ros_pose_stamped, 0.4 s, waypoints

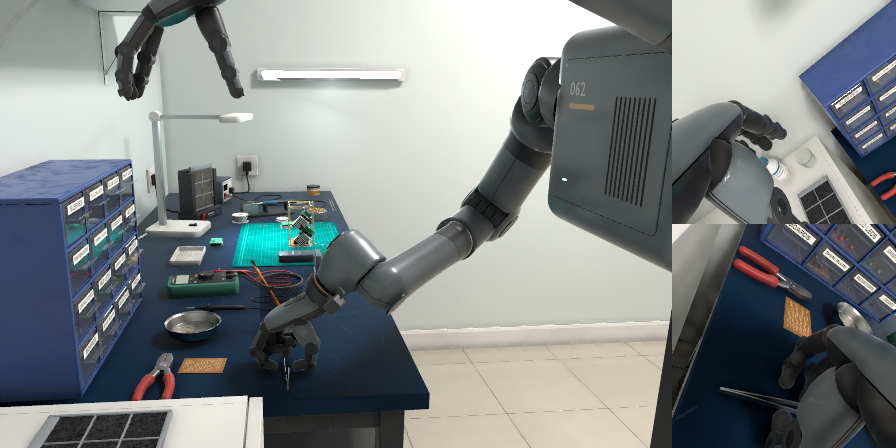R 484 -236 3, -1 -2 -100, 93 -36 0, 11, tips 17 27 107, 26 66 109, 6 44 75, -13 40 67. L 598 -102 447, 0 0 -100, -100 0 0, 96, tips 17 13 122, 29 -106 123, 6 -107 125, -18 -107 121. Camera 491 606 454, -10 -97 -24, -100 10 1
right_pose: {position: {x: 0.4842, y: -0.2363, z: 0.0032}, orientation: {x: 0.825, y: 0.565, z: -0.007, w: 0.005}}
right_gripper: {position: 0.0110}
right_thumb: {thumb_x: 0.0174, thumb_y: 0.0273, thumb_z: 0.1073}
right_index: {index_x: 0.0256, index_y: 0.0655, index_z: 0.1093}
right_middle: {middle_x: 0.0056, middle_y: 0.0440, middle_z: 0.0746}
right_ring: {ring_x: -0.0131, ring_y: 0.0400, ring_z: 0.0667}
left_pose: {position: {x: 0.5982, y: -0.1018, z: 0.4465}, orientation: {x: -0.707, y: 0.707, z: 0.000, w: 0.000}}
left_gripper: {position: 0.0960}
left_thumb: {thumb_x: 0.0168, thumb_y: 0.0126, thumb_z: 0.1220}
left_index: {index_x: 0.0291, index_y: -0.1060, index_z: 0.1235}
left_middle: {middle_x: 0.0056, middle_y: -0.1069, middle_z: 0.1246}
left_ring: {ring_x: -0.0180, ring_y: -0.1070, ring_z: 0.1210}

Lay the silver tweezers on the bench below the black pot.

right_pose: {position: {x: 0.4843, y: -0.2367, z: -0.0067}, orientation: {x: 0.825, y: 0.565, z: -0.007, w: 0.006}}
right_gripper: {position: 0.0116}
right_thumb: {thumb_x: 0.0173, thumb_y: 0.0271, thumb_z: 0.1073}
right_index: {index_x: 0.0264, index_y: 0.0656, index_z: 0.1094}
right_middle: {middle_x: 0.0056, middle_y: 0.0440, middle_z: 0.0747}
right_ring: {ring_x: -0.0134, ring_y: 0.0397, ring_z: 0.0666}
left_pose: {position: {x: 0.5981, y: -0.1017, z: 0.4462}, orientation: {x: -0.707, y: 0.707, z: 0.000, w: 0.000}}
